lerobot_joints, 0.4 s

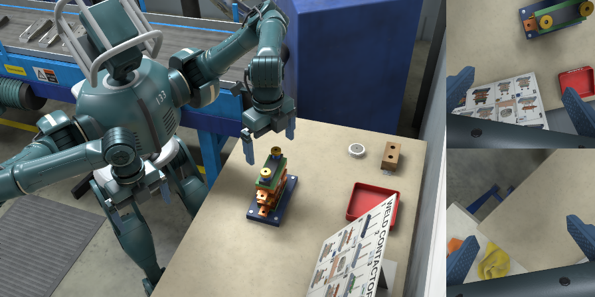R joints 127 42 -99 107 -59 97 -115, 386 -158 276, 0 0 -100, 0 100 0, 110. L joints 138 25 -116 76 -49 98 -136, 474 149 344, 0 0 -100, 0 100 0, 110. Torso joints 366. Base. Camera 1064 -327 1076, -62 37 -69, 59 80 -11
{"right_j1.pos": 127.0, "right_j2.pos": 41.7, "right_j3.pos": -98.8, "right_j4.pos": 107.4, "right_j5.pos": -59.0, "right_j6.pos": 97.3, "right_j7.pos": -114.5, "right_grip.pos": 100, "left_j1.pos": 137.5, "left_j2.pos": 24.9, "left_j3.pos": -116.4, "left_j4.pos": 76.3, "left_j5.pos": -48.6, "left_j6.pos": 97.8, "left_j7.pos": -135.9, "left_grip.pos": 100, "t1.pos": 366.4, "forward.pos": 0.0, "left.pos": 0.0, "turn_left.pos": 0.0}

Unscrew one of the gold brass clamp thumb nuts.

{"right_j1.pos": 127.1, "right_j2.pos": 41.7, "right_j3.pos": -98.8, "right_j4.pos": 107.4, "right_j5.pos": -59.0, "right_j6.pos": 97.3, "right_j7.pos": -114.5, "right_grip.pos": 100, "left_j1.pos": 137.8, "left_j2.pos": 29.8, "left_j3.pos": -115.8, "left_j4.pos": 84.5, "left_j5.pos": -50.3, "left_j6.pos": 95.8, "left_j7.pos": -138.1, "left_grip.pos": 65, "t1.pos": 366.3, "forward.pos": 0.5, "left.pos": 0.2, "turn_left.pos": 0.0}
